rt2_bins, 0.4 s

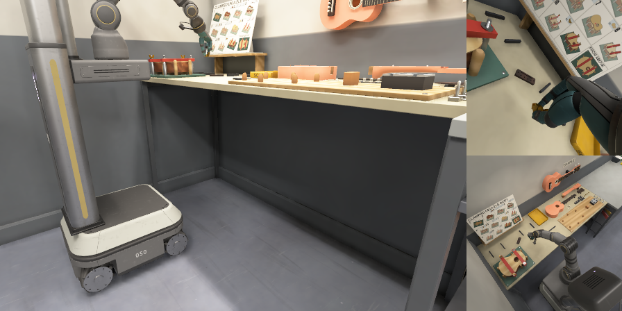R 526 16 915, 0 -1 -100, 97 23 0, 4, tips 13 27 104, 13 49 105, 6 38 52. Base. Camera -286 -1228 877, 58 74 -32, 78 -62 -1

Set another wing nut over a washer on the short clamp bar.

0 137 203 139 127 127 124 255 128 128 128 128 128 128 128 128 128 128 128 128
